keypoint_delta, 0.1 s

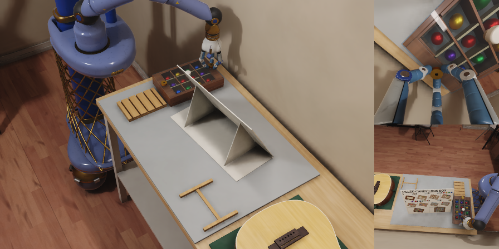R 106 1359 1621, 0 100 -1, -77 1 64, 22, tips 0 -20 148, 17 9 148, -15 9 148. Base. Camera 1441, 0 73 68, 100 0 0

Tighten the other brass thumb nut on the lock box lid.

R501500501476501503520501496t500512494i485494492m513491492 B500500500
